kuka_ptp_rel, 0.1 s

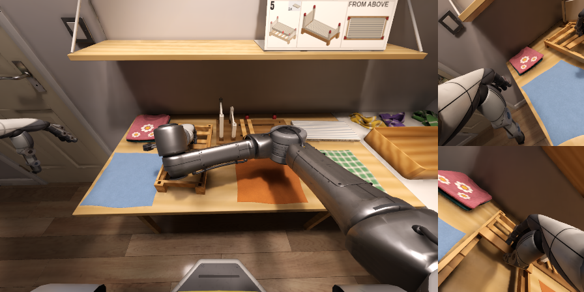R joints 73 13 -77 110 23 -110 98, 571 131 853, 23 -7 -97, 97 0 23, 17, tips 16 34 134, 25 68 135, 6 67 136, -11 65 132. L joints -13 74 37 138 75 -88 34, 432 496 960, 0 0 -100, -100 0 0, 104, tips 9 10 133, 25 -112 135, 6 -113 135, -11 -113 131. Torso joints 587. Base. Head 0 45. Camera 135 3 1288, 70 0 -71, 0 -100 0

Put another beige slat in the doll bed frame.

R: PTP_REL {A1 -0.20, A2 0.32, A3 -0.36, A4 0.38, A5 -0.75, A6 0.63, A7 0.13}
R: GRIP(2.6)
